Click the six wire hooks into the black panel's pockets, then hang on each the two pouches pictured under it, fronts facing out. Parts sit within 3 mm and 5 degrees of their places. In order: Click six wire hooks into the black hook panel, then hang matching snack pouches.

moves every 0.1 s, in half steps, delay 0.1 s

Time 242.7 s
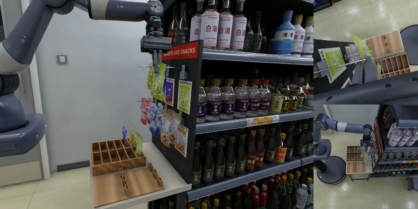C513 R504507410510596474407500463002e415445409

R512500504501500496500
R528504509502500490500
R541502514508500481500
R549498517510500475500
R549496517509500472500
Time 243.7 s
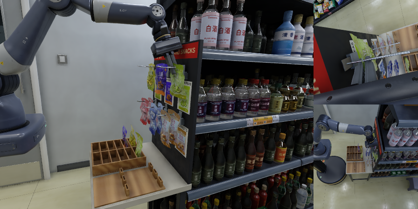C513 R522507417539591485412532465002e417446409

R498498499
hold
R498498499500500500512
hold
hold
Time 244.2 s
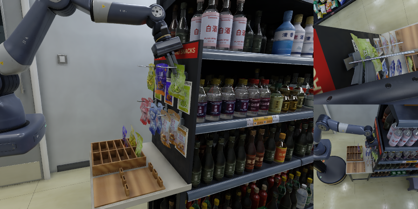C513 R523507417540591485412533465002e417446409

hold
hold
hold
R497498498500500500505
R494498498
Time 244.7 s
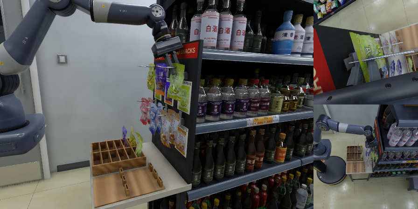C513 R523507417540591485412533465014e417446409

R492498497
R491490499
R493478503500500500505
R495464507
R494454508
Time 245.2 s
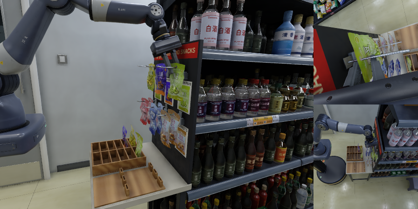C513 R521504418539591485412532465024e416445409

R493452507
R493458507
R497474505
hold
hold
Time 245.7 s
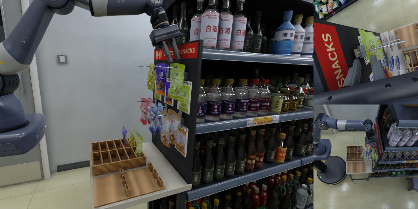C513 R520495420539591485412532465024e415445410

hold
hold
hold
hold
hold
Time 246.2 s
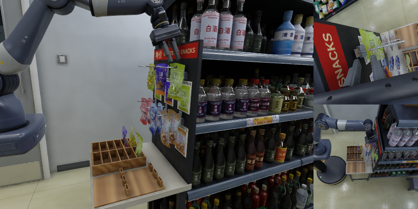C513 R521495420539591485412532465024e415445410

R471498489
R442498479499500502497
R418494467500500503500
R404498462499500504500
R398502465498500506500
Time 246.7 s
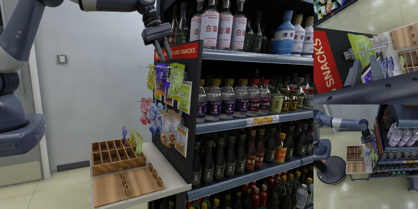C513 R507495415538591485412531465021e400435406

R402510476498500506500
R413526498
R430542524499500504500
R447558548
R460568565
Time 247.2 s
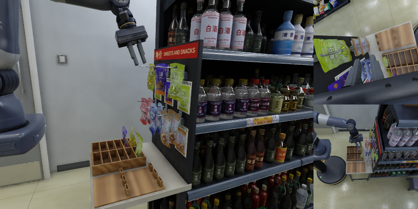C513 R484502414535592484411528464021e384429404

R467570572499502502500
R467572572
R468572570500500503500
R468570570
R468572570
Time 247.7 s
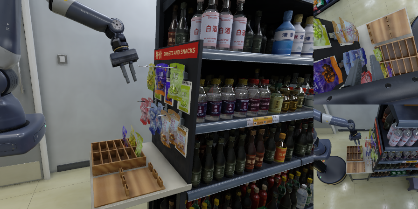C513 R475520432534593483410526465021e386430409

R468570570
R466570569
R468570570500500503503
R468570570
R468570570
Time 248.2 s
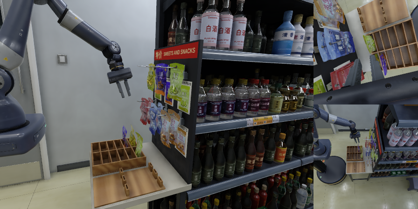C513 R466542453533593483410525464024e394436425

R466572569
R469572566
R475576560
R483578552
R494578537499500502500
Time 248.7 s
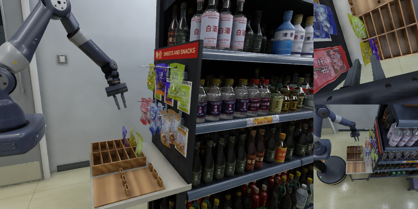C513 R458562471533593483410525464024e400447441

R503572524
R506558512
R508540503
R506520499
hold
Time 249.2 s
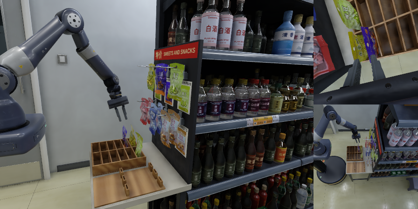C513 R458578477532593482410524464024e405456449

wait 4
R500498497
hold
hold
R499510492495500514500
R496522488492498526500
R498534486491498528500
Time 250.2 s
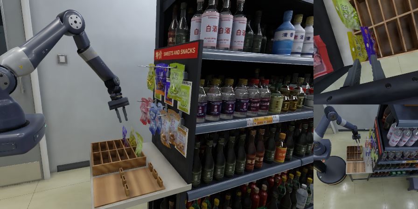C513 R458580476528594480409520464024e407458449

R499542484492500521500
R500546483495500514500
R500546483
R500540486
R499534487
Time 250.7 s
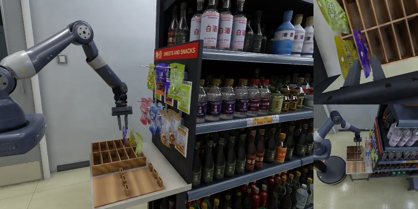C513 R459592472512596475407502462024e415469452

R500518493
hold
hold
R498498499502500501476
hold
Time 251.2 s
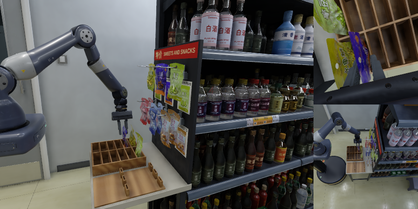C513 R459596471512596475407502462022e416470452

R500498497
hold
hold
hold
hold
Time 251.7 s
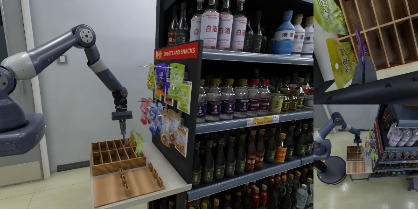C513 R459596471512596475407502463002e416470452

hold
R498476499502500494500
R501452498505500486500
R501432498507500480500
R501422498507500480500
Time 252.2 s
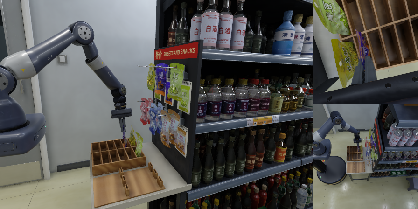C513 R459589471518596477408509463002e412463449

R498412499
R498410499
R498410499499502504500
R500408497497500508500
R501408491497500508500
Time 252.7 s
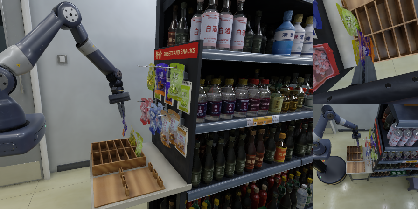C513 R459566471523595479408514463002e403448441

R502408487498500506500
R506412477497500505500
R510412468498500503500
R514418456
R519424448
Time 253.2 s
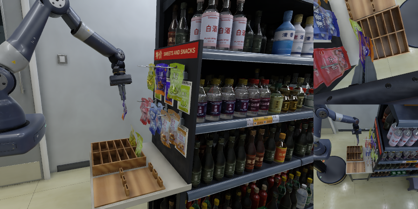C513 R461543467519596478408509463002e397441432

R521428442
R520432441
R521434439
R522432440
R525432440
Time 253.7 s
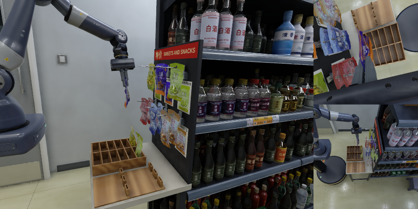C513 R467522450519596478408509463002e391433418

R527436443
R538444456499500502500
R549454471497500505500
R554472489495500507500
R551486504496500509500
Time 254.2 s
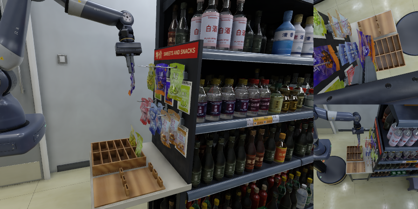C513 R476508439517596477407507463002e394434415

R543492508497500508500
R533496509498500506500
R515498506
hold
R497498498
